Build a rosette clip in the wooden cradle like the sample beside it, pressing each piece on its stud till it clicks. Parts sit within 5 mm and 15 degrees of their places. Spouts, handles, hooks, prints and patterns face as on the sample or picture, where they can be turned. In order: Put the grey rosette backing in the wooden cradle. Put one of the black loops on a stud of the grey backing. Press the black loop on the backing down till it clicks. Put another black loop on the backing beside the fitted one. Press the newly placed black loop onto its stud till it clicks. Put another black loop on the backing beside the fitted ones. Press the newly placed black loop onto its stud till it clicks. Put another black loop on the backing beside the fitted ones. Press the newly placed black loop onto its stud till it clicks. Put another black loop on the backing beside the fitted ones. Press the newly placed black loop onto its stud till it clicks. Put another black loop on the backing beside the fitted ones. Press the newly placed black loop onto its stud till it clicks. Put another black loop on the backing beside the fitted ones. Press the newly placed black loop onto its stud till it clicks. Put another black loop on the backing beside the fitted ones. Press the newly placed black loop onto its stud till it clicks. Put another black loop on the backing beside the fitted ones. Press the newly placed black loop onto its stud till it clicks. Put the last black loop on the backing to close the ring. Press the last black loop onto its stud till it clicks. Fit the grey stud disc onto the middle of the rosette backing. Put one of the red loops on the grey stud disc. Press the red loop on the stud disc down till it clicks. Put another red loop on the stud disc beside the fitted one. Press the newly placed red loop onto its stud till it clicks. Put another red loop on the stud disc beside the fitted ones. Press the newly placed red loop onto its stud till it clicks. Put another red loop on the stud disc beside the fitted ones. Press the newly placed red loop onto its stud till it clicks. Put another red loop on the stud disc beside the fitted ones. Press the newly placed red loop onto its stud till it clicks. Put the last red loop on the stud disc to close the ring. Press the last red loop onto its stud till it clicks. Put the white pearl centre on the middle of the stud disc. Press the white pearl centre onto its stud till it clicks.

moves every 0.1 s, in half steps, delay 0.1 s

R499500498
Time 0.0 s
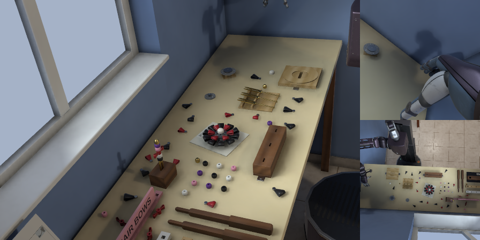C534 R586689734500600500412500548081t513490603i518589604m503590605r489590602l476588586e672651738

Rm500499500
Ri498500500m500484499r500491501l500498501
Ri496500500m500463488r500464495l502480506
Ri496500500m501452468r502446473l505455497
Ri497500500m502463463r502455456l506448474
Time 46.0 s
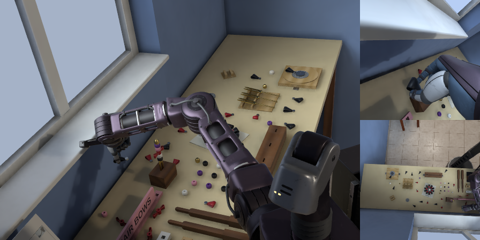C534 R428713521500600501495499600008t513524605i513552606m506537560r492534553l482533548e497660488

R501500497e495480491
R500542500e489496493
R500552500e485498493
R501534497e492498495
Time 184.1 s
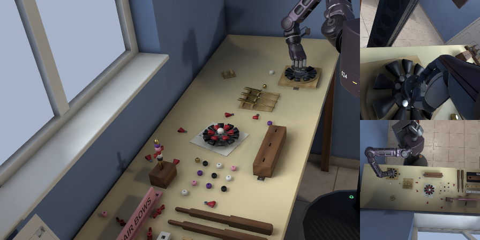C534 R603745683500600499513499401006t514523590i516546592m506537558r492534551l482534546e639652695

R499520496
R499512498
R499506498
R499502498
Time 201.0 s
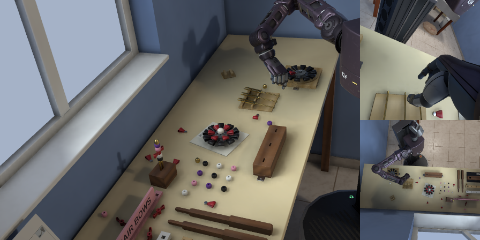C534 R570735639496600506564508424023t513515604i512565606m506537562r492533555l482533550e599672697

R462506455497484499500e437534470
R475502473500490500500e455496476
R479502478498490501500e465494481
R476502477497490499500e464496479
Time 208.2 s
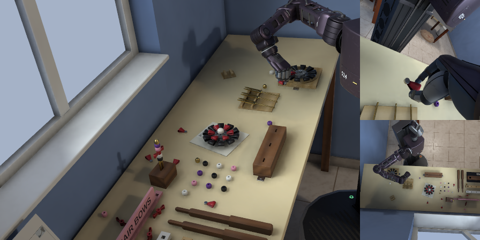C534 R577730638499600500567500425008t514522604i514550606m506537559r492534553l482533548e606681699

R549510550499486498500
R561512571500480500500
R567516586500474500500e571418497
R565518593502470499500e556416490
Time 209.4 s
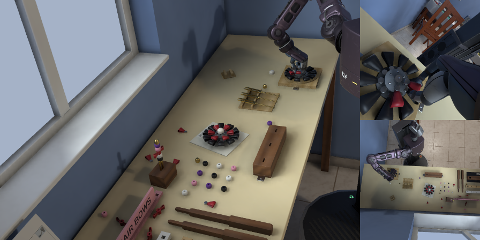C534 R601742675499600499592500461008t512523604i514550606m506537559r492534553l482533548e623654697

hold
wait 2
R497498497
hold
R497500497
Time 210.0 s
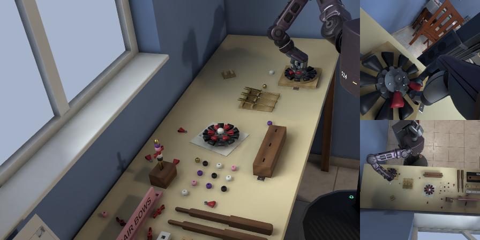C534 R601742675500600500592500461008t512523604i514550606m506537559r492534553l482533548e623654697

hold
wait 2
R499504496500498500500
R499510496500496500500e485500499
R499514496500496500500e480498499
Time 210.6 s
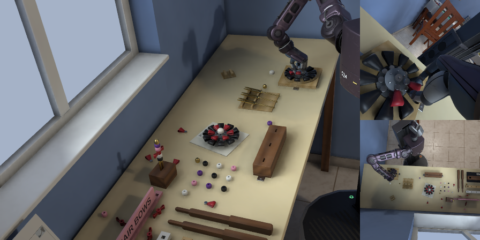C534 R600743675500600500592500462008t512523604i514550606m506537559r492534553l482533548e622654697

R499512498e482496498
R499508498t501503500e487496499
Re489494498
R501502497
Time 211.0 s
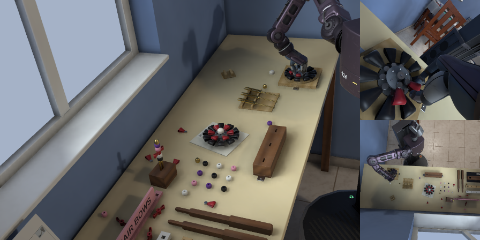C534 R600745675500600499593500463008t513522604i514550606m506537559r492534553l482533548e619653697

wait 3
Rt501502500i500498500
Rt500501500i500501500
Rt500498500i500502500
Rt500496500i500504500
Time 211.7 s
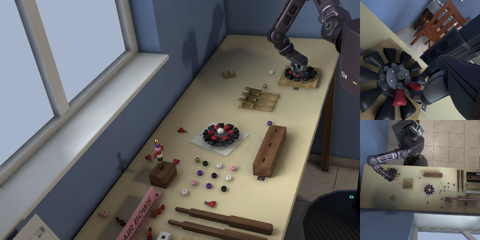C534 R601745675500600499593500463008t513522605i513550606m506537559r492534553l482533548e618653697

Rt500489499i500514499m500500501r500500501
Rt500492499i499513499m500500502r500500502l500500501
R499498498t500497500i499509499
Rm500500502
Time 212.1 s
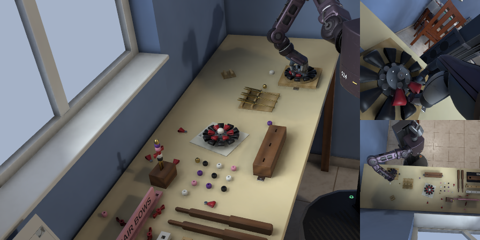C534 R601745675500600499593500463022t513514604i513561606m506536560r492534553l482533548e618653697

R499492498r500500501l500499501
R499480498m500500502e499476492
R494470507502500506500e503464486
R487468522508500514500
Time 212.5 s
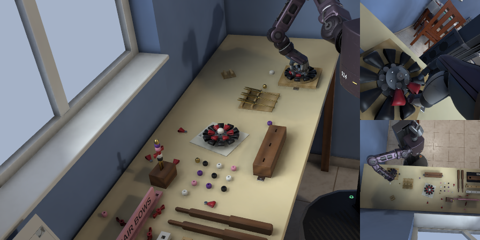C534 R600744675500600499593500463022t513515605i513563605m506536562r492534555l482533550e619651696

R482478532510500522500
R484494532510500526500
R489510521508500521500e528500500
R493520509
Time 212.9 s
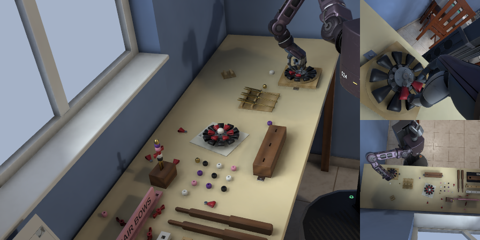C534 R597740680487599505592513463022t513515605i513563605m506536563r492534555l482533550e623645694

R498524501
R501528497
R500526496
R499532496
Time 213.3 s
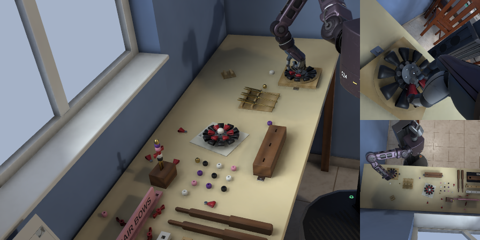C534 R597743682483598506591518463021t513515605i513562604m506536563r492534555l482533550e624647695

R496530500
R492528501i499508503
R489526504t500502500i499511505
R489526504500498504500i499513505
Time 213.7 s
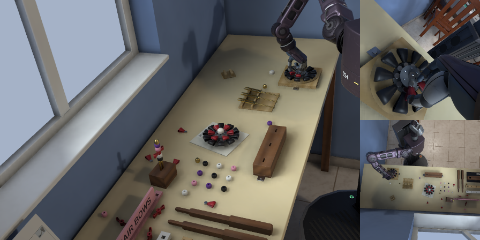C534 R598745681484599507591517463020t513513605i514555602m506536563r492534555l482533550e623648695

Rt500504500i499515505
Ri499518504
R487524505t499503499i498521503
R485500506i498523503
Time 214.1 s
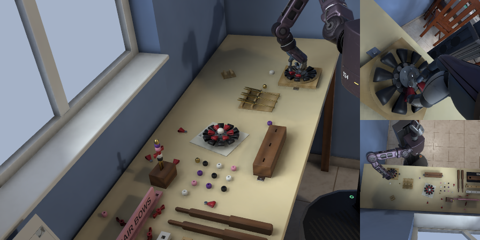C534 R599744681484599506592517464019t513514605i514554603m506536563r492534555l482533550e623648695

R481474501500502504500i498523502
R471460475499508503500t500499500i499521501
R460456440500516500500i500505499
R449466410499524498500i501491500
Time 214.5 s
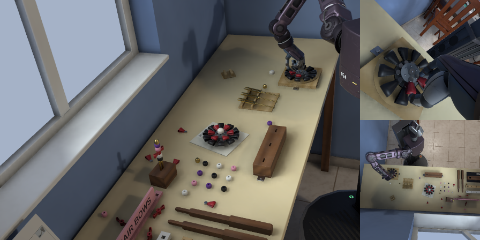C534 R595740681483598506591518462027t512516604i512576606m506536563r492534555l482533550e624646694

R442482398499526496500i500488499
R442492391496526495500t500499500i500490499
R444496386496526495500
R451496386496528495500
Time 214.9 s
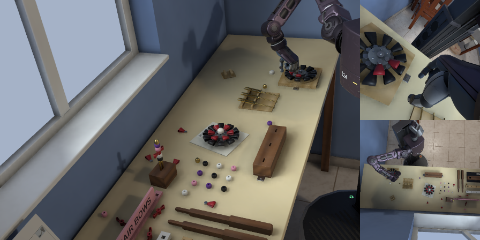C534 R585736663487599508584516448024t512515604i512566605m506536563r492534555l482533550e616652696

R454496383496528495500
R458498381495528498500
R458500383495526498500
R462500382495526498500
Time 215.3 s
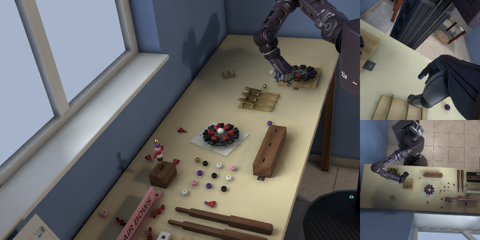C534 R576735641491599508574512433023t512514604i512564605m506536563r492534555l482533550e602668697

R464500381494528496500
R466498380495528498500e418600446
R469498379495528498500e417572437
R472498380495526498500e417542433
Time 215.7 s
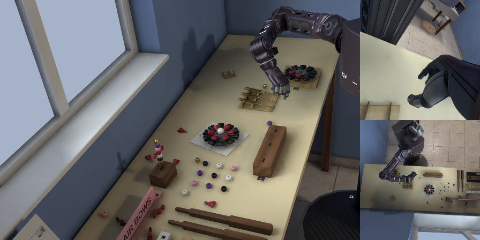C534 R569735618495600506561508421023t512514604i512564605m506536563r492534555l482533550e585691690

R476500379495528498500e418522430
R480500379495528498500e422514424
R485500380495528498500
R488500378495526498500
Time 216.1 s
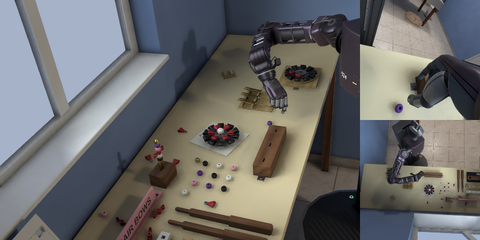C534 R564735595498600504546505411023t512514604i512564605m506536563r492534555l482533550e569697676

R490502382493526498500
R493502396494524500500
R493502419496520500500
R495500453
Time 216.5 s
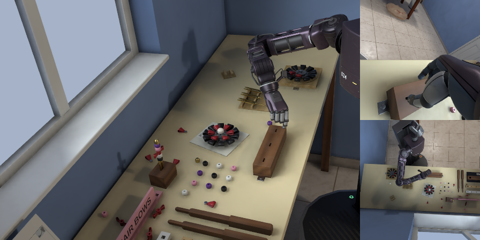C534 R562735573500600501530501405023t512514604i512564605m506536563r492534555l482533550e558703658

hold
hold
hold
hold
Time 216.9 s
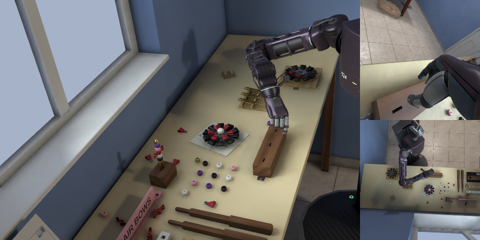C534 R561734567500600500526500403023t512514604i512564605m506536563r492534555l482533550e556704653

R504502499
R504502500
hold
hold
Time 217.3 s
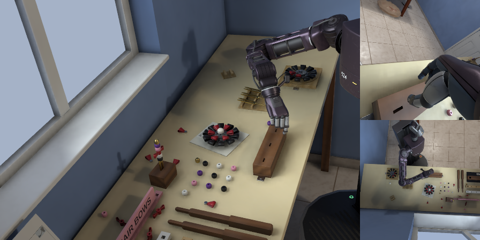C534 R561735567500600500526500403023t512514604i512564605m506536563r492534555l482533550e556705653

hold
B501501499
B505506492
B514515479
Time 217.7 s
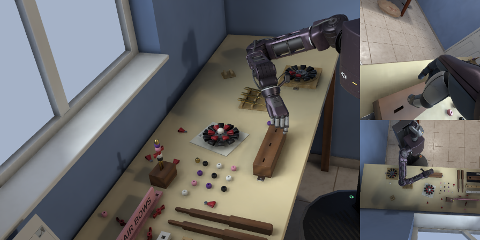C534 R561735567500600500525500403023t512514604i512564605m506536563r492534555l482533550e556705653

B525526464
B535536451
B541542442
B544545438
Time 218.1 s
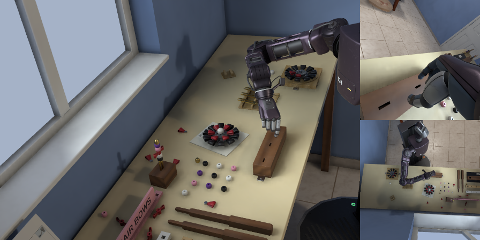C534 R552735563500600500515500401023t512514604i512564605m506536563r492534555l482533550e556705650

B544544439
B540540443
B534534451
B525525465
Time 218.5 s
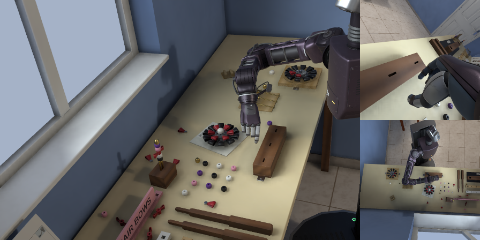C534 R538735559500600500499500400023t512514604i512564605m506536563r492534555l482533550e556704644

B514515479
hold
hold
hold
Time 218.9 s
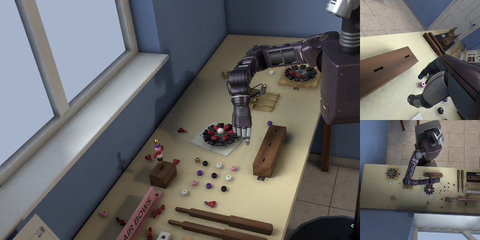C534 R531735558500600500492500400023t512514604i512564605m506536563r492534555l482533550e555704642

hold
hold
hold
hold
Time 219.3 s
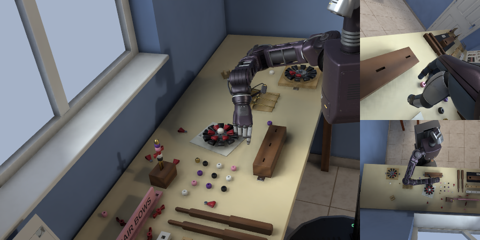C534 R532735558500600500492500400023t512514604i512564605m506536563r492534555l482533550e555705642

hold
R485500478500506500500
R468500454500512500500
R449500427500518500500
R440500414500522500500
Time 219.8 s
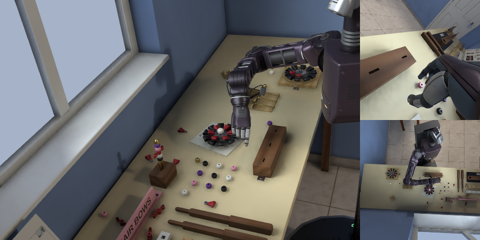C534 R529735555500600500489500401023t512514604i512564605m506536563r492534555l482533550e552705638

R435500407501524502500
R433502408501524502500
R432504406501526502500
R432504406499526503500
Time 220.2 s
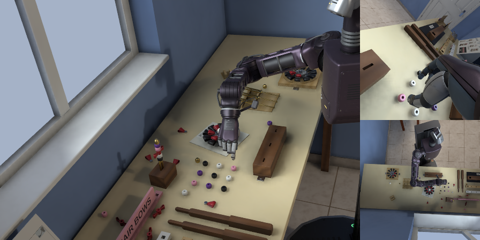C534 R517735538501600501474501403023t512514604i512564605m506536563r492534555l482533550e542706621

R434508405499526503500
R435512407499524503500
R436522409499524503500
R438532414501524502500
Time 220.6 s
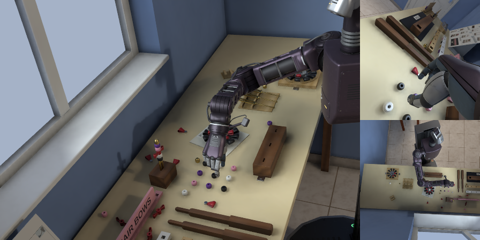C534 R504737520501600500459501409023t512514604i512564605m506536563r492534555l482533550e537706602

R455544436501522502500
R472548459499518503500e501502452
R489534483
R496514495
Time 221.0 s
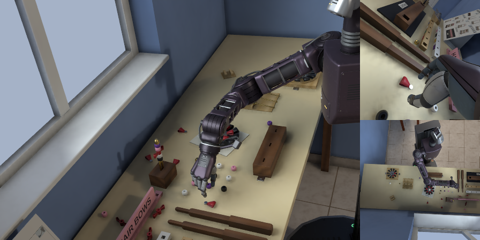C534 R494745507501600501446501416023t512514604i512564605m506536563r492534555l482533550e536706587

hold
R502500499500500500500
hold
hold
R511510489498492501500e500498500
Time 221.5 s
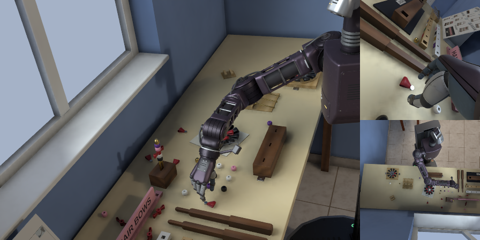C534 R493747507500600500445500417023t512514604i512564605m506536563r492534555l482533550e536706586

R518524480495484504500e499498498
R517532483497484503500e499500498
R510528492
R504518499e500500500
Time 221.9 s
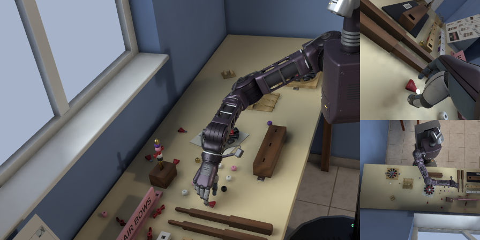C534 R496750504498600498451498413023t512514604i512564605m506536563r492534555l482533550e536706586

R502512499e498492501
Re496490501
hold
hold
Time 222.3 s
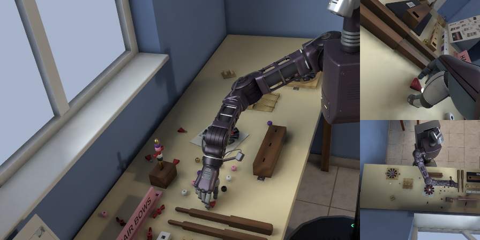C534 R496753504499600498452498412023t512514604i512564605m506536563r492534555l482533550e536705586

hold
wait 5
R502498499t500504500i500495500
hold
hold
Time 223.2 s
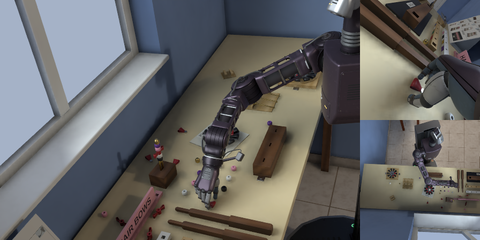C534 R496753504499600498452498412021t512516604i512562605m506536563r492534555l482533550e536705586

Rt500504500i500496500
Ri500496500
Rt500504500i500496500
Rt500504500i500496500
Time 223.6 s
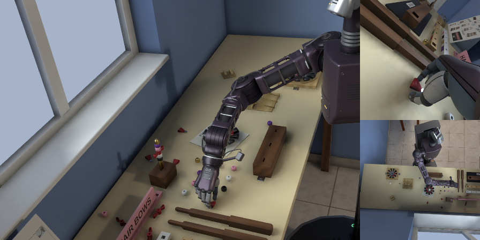C534 R496753504499600498452498412014t512520604i512557605m506536563r492534555l482533550e536705586

Rt500504500i500496500
Rt500504500i500496500
Rt500504500i500495500
Rt500504500i500495500
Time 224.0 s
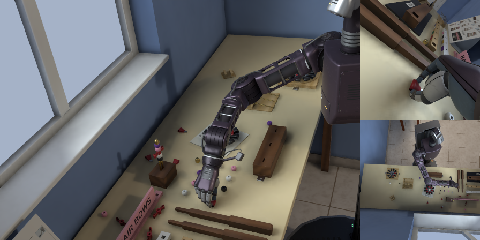C534 R496753504499600498452498412008t512524604i513553605m506536563r492534555l482533550e536705586

Rt500501499i500498499
Rt500502499i500498499m500500498r500500499l501500499
hold
Rt501505499i501496499m500500497r499500498l501501498
hold
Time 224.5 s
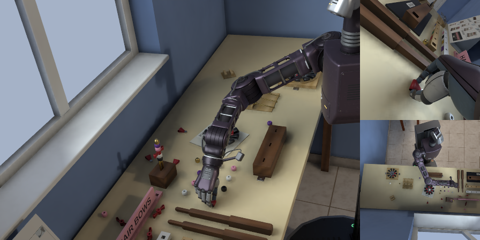C534 R496753504499600498452498412008t512524604i513552605m506537561r492534554l482533549e536705586

hold
R502482499
R501462504
R503442525500502500500
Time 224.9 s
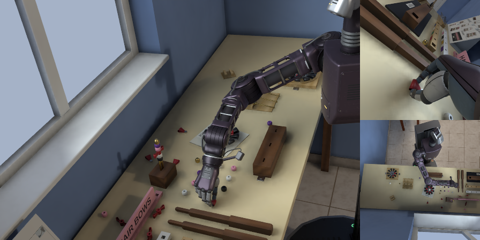C534 R496751504499600498452498412007t513525604i513552605m506537560r491534553l482533548e535705586

R504436550500504500500
R513446581500506500500
R521460601500506500500
R532476614499508498500e517490618
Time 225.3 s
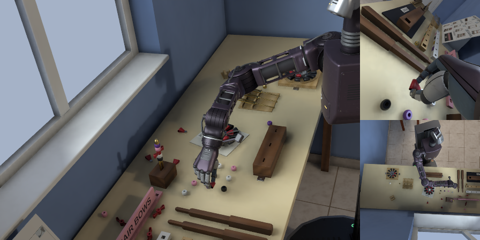C534 R497740515498600498449497414007t513525604i513552605m506537560r491534553l482533548e534700596

R539484616501506497500
R544488612502506499500
R546492611502506499500
R550492611502506499500
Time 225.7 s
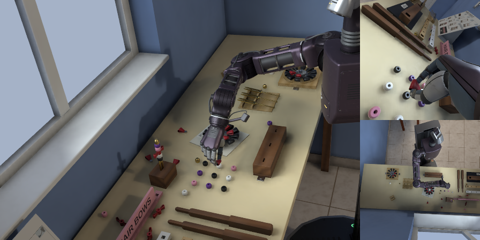C534 R504737537498600498446497416007t513525604i513552605m506537560r491534553l482533548e538699618

R552494611501506497500
R556496609501506497500
R555498607501508497500
R558498604
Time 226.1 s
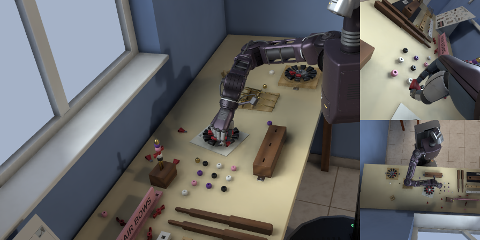C534 R514736559498600498442498419007t513525604i513552605m506537560r491534553l482533548e550698639

R558498604502506499500e593470589
R560498603501506497500
R562498603501508497500
R564498602499506498500
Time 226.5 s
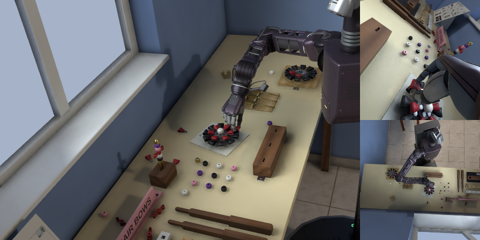C534 R525735579499600499438498421007t513525604i513552605m506537560r491534553l482533548e567693656

R566498601500506500500
R566498601502506499500
R567498599502506499500
R566500597501506497500
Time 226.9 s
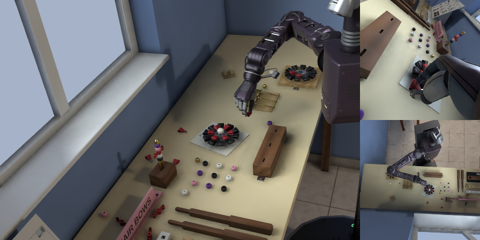C534 R538735599499600499435498424007t513525604i513552605m506537560r491534553l482533548e593685667

R566500597501506497500
R569500598501508497500
R571500597502508499500
R572500595500506500500e615452470
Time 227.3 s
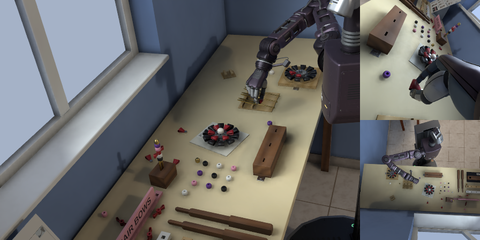C534 R550735616499600499432499427007t513525604i513552605m506537560r491534553l482533548e618673668

R574502594500506500500e604468463
R573502592500506500500e594482460
R575502591502506499500e589492458
R576502589502504499500
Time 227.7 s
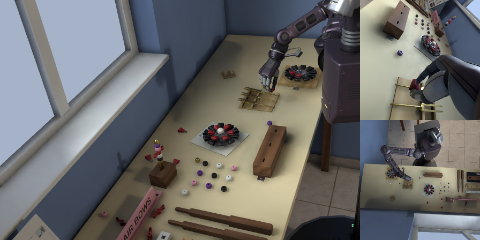C534 R564735635499600499428499430007t513525604i513552605m506537560r491534553l482533548e639665661

R578502588501506497500
R580504587501506497500
R582504587501506497500
R585506583502506499500
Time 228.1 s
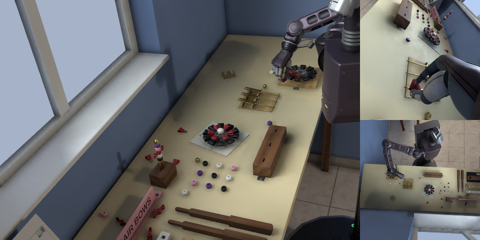C534 R581736655499600499425499434007t513525604i513552605m506537560r491534553l482533548e653666653

R588506580502506499500
R590510575501506497500
R590514569501506497500
R577524552
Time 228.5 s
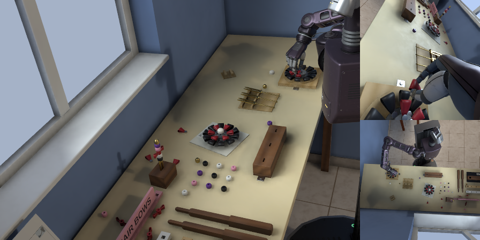C534 R599737670499600499423499437007t513525604i513552605m506537560r491534553l482533548e661669648

R557528532501504497500
R531522514501502497500
hold
hold
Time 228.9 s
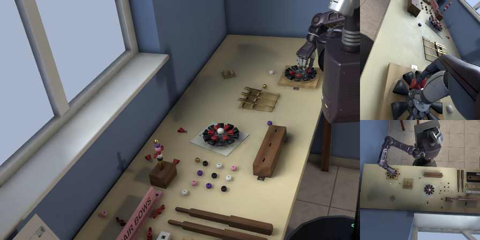C534 R609742676500600500421499439007t513525604i513552605m506537560r491534553l482533548e663672646

hold
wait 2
R495498498
R493498498
hold
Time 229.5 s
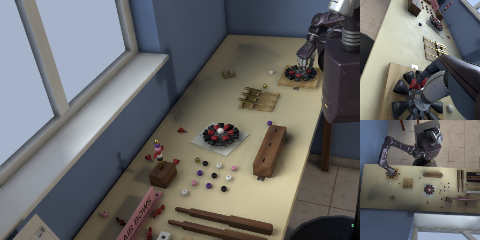C534 R609742676500600500421500439007t513525604i513552605m506537560r491534553l482533548e663672646

hold
hold
R499504498500502500500
R499510498500506500500
